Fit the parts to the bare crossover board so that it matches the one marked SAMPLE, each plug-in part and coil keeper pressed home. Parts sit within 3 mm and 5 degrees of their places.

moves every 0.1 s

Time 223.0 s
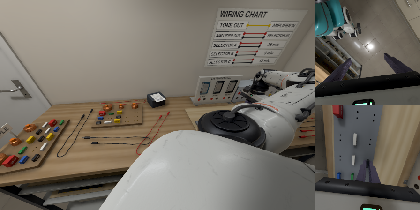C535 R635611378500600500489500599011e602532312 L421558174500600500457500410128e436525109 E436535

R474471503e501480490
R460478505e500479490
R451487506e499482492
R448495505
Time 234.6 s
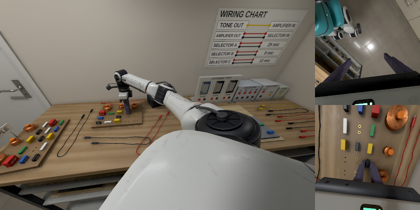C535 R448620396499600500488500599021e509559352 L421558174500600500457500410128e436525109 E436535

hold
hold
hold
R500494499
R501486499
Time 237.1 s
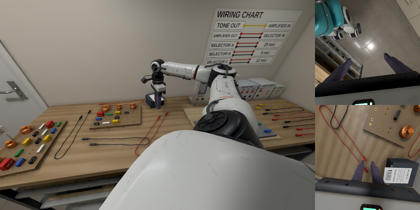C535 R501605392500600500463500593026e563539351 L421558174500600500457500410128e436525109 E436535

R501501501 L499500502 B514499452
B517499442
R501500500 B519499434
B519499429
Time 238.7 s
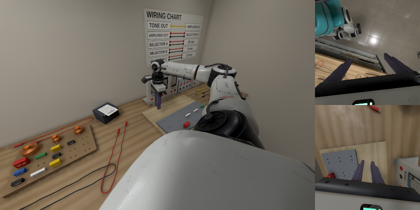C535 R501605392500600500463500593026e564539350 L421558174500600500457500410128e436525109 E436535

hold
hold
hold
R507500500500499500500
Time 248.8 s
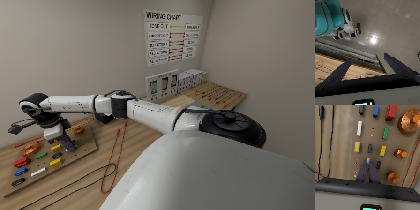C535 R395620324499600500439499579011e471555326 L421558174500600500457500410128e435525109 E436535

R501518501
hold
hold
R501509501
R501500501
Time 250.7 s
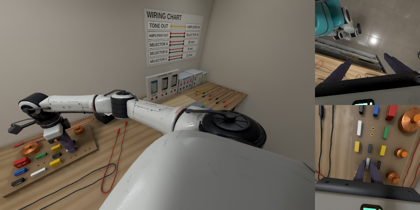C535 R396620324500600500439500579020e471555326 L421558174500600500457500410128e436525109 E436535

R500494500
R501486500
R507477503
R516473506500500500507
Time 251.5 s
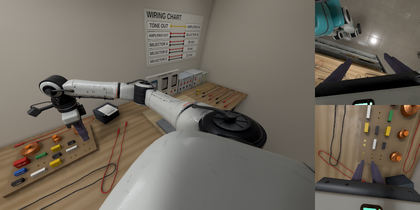C535 R417606332499600501439499579027e488552342 L421558174500600500457500410128e436525109 E436535

R551500518
R551501519
R551501519
R551501519
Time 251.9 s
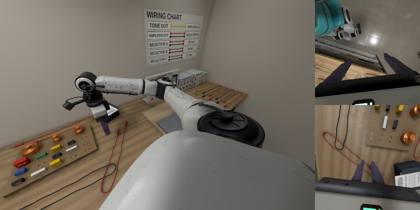C535 R439606341499600501439499579027e509553353 L421558174500600500457500410128e436525109 E436535

R550501519
R550501519
R550500519
R550500519
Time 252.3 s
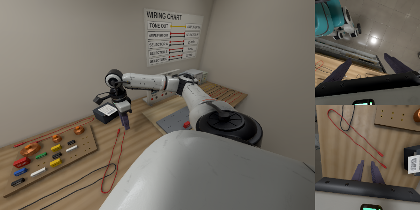C535 R461606349499600500439499579027e533551357 L421558174500600500457500410128e436525109 E436535

R550500519
R550500519
R550500519
R550500519
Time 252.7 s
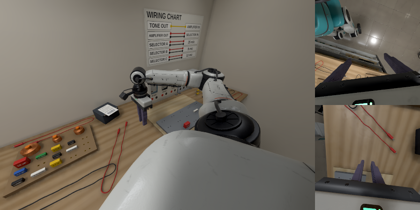C535 R483606358499600500439499579027e556544353 L421558174500600500457500410128e436525109 E436535

R550500519
R550500518
R550500518
R549500519
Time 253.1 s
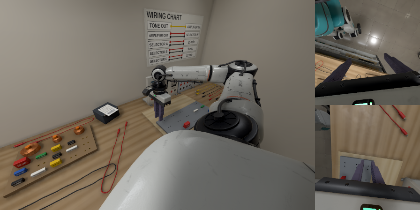C535 R505606366500600500439500579027e575534344 L421558174500600500457500410128e436525109 E436535

R550500520e529485475
R550500519e525489476
R550500519
R550500519
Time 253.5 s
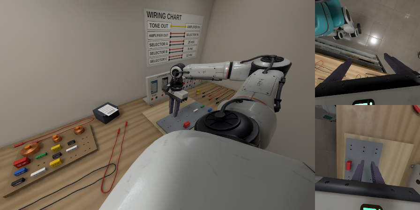C535 R527606375499600500439500579027e587528333 L421558174500600500457500410128e436525109 E436535

R550500519500501499500
R549500519
R550500519e511498485
R550500519e510502487
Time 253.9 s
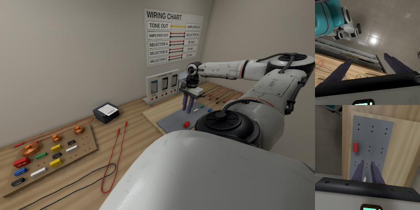C535 R549606384500600500440500580027e593525325 L421558174500600500457500410128e436525109 E436535

R550500519
R550500519
R549500519
R549500519
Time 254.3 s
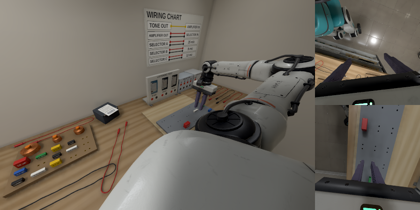C535 R571606392500600500440500580027e595526322 L421558174500600500457500410128e436525109 E436535

R550501519
R548502518
R541504516
R533506513e496512509
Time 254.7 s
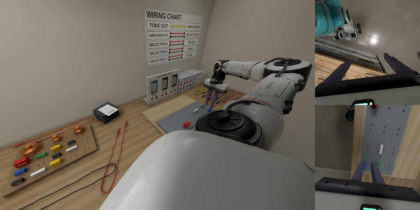C535 R591607400499600500440500580027e593529325 L421558174500600500457500410128e436525109 E436535

R522508509e497511506
R512508506
R506506503
R502504501
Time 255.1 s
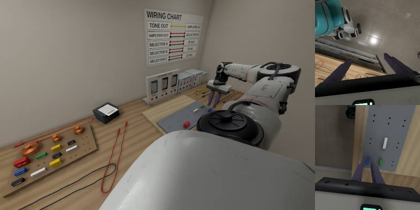C535 R596610402500600500440500580027e592532327 L421558174500600500457500410128e436525109 E436535

hold
hold
hold
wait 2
R500507500
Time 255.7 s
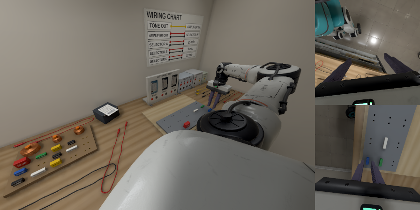C535 R596611402500600500440500580027e592532327 L421558174500600500457500410128e436525109 E436535

R500515500
R499518501
R499516500
R500511500
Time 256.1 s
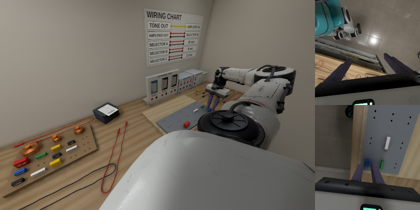C535 R596618402500600500440500580027e592534328 L421558174500600500457500410128e436525109 E436535

R500506500
hold
R500501500
R500500500500500500473
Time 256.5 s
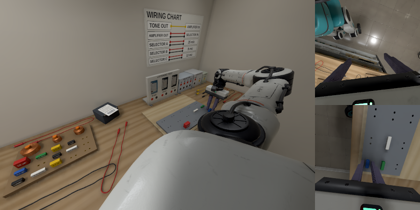C535 R596619402500600500440500580027e592535329 L421558174500600500457500410128e436525109 E436535

hold
hold
hold
hold
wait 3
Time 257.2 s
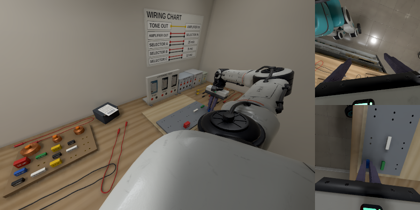C535 R596619402500600500440500580012e592535329 L421558174500600500457500410128e436525109 E436535

R500493500
R499485499
R496476497
R489469495
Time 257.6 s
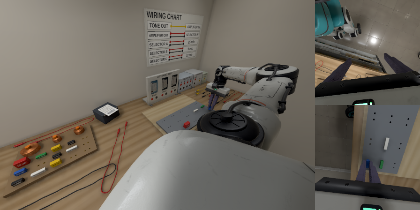C535 R595613401500600500440500580012e592532327 L421558174500600500457500410128e436525109 E436535

R475471490
R462477484e508488485
R455487480
R453495479
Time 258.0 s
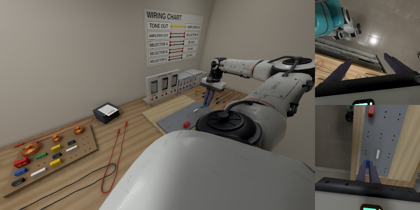C535 R580603395501600501440500580012e595526322 L421558174500600500457500410128e436525109 E436535

R452499479
R451500480
R451501479
R451501479e497501505
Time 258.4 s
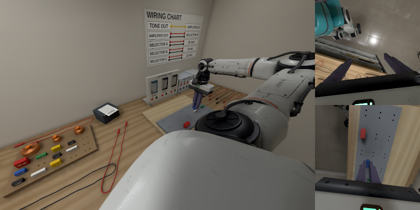C535 R559603386501600500440500580012e595523321 L421558174500600500457500410128e436525109 E436535

R451500479
R451500480
R452501479
R452501479
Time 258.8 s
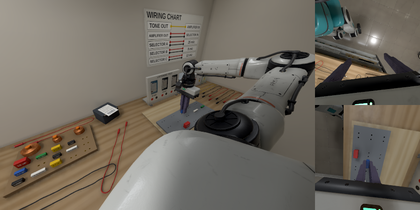C535 R538603376501600500440500580012e592524326 L421558174500600500457500410128e436525109 E436535

R452500479
R452500480e482511523
R452500480e481515524
R451500480
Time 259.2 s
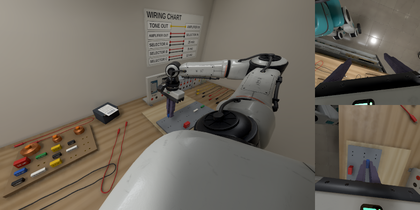C535 R516603367501600500440500580012e584528335 L421558174500600500457500410128e436525109 E436535

R451500479
R452500479
R452500480
R452501480
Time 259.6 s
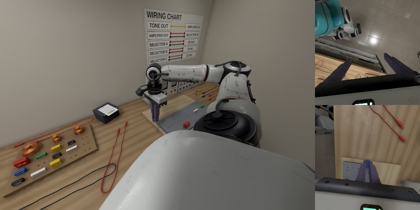C535 R495603358501600500440500580012e569536347 L421558174500600500457500410128e436525109 E436535

R452501479
R451500479
R451500480
R452500480
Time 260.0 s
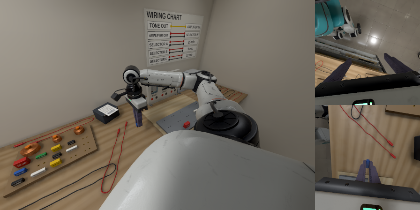C535 R473603348501600500440501580012e547548355 L421558174500600500457500410128e436525109 E436535

R452500479e446516504
R451500479e446512500
R451500479e449509497
R452500479e450501494
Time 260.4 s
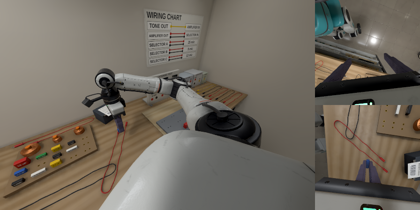C535 R452603339501600500440501580012e522554355 L421558174500600500457500410128e436525109 E436535

R452500480e452497491
R452500480e452497487
R452501479500499501500e455492485
R451501479e456489482
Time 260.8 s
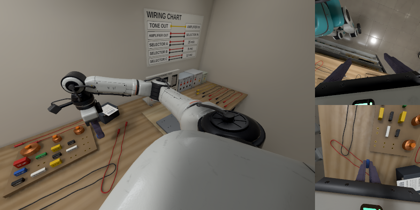C535 R431603329501600500439501580012e501552350 L421558174500600500457500410128e436525109 E436535

R452505480e457495478
R455510481
R464516485
R474521490
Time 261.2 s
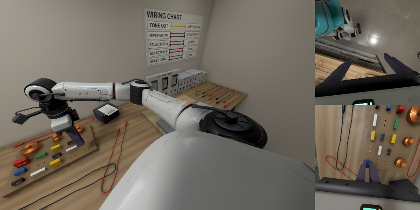C535 R412607321501600500439501579012e483551339 L421557174500600500457500410128e436525109 E436535

R486520495
R495515498
R498509500
R500505500
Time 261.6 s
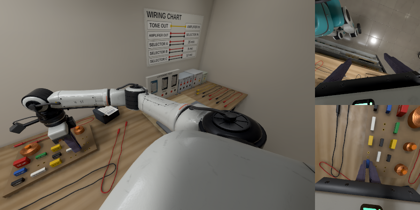C535 R408613320500600500439500579012e480553336 L421557174500600500457500410128e436525109 E436535

hold
hold
R500500500
hold
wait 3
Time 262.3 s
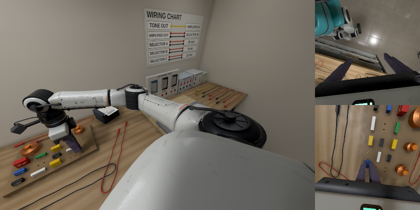C535 R408614320500600500439500579012e481554337 L421557174500600500457500410128e436525109 E436535

R492501493
R485502488
R486503489
R492504494
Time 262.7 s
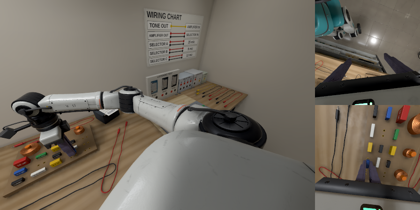C535 R403615316501600500439500579012e476553332 L421558174500600500457500410128e436525109 E436535

R497504498
R500505500
R500506500
R500506500
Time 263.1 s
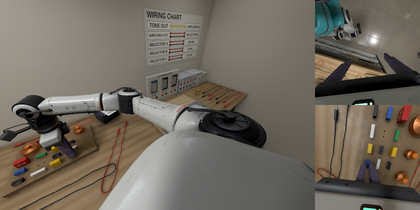C535 R403617315500600500439500579012e476554332 L421557174500600500457500410128e436525109 E436535

R500505500
R500506501
hold
hold
hold
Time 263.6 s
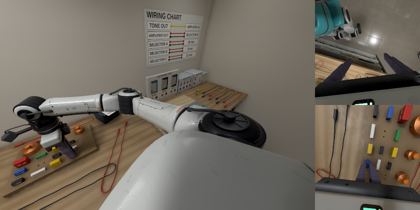C535 R402618315500600500439500579012e476555332 L421557174500600500457500410128e436525109 E436535

R500510501
R500515501
R500517501
R500521501
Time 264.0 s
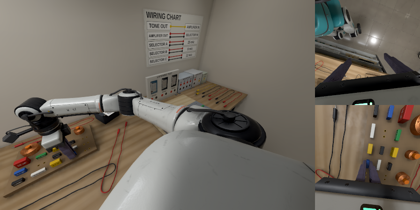C535 R402620316500600500439500579012e475556332 L421557174500600500457500410128e435525109 E436535

R500520501
hold
hold
R500509501
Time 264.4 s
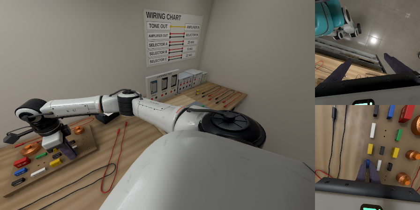C535 R402620316500600500439500579012e475556331 L421558174500600500457500410128e435525110 E436535

R500500501
R500499501
R500498501
hold
hold
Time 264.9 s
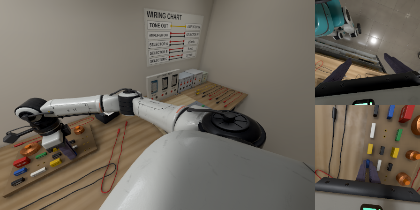C535 R403620315500600500439500579012e476556331 L421557174500600500457500410128e436525109 E436535

R500498500500500500510
hold
hold
hold
hold
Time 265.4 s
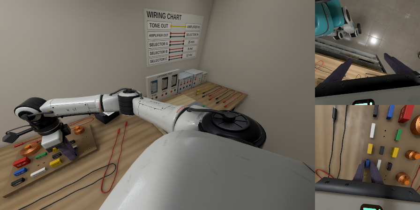C535 R403619315500600500439500579022e476555331 L421557174500600500457500410128e436525109 E436535

hold
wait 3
R500494500
R501486501
R507477504
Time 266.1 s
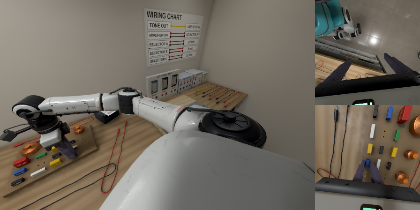C535 R403616315500600500439500579022e476554332 L421557174500600500457500410128e436525109 E436535

R515473507500500500504
R528477514
R540485520
R546493523
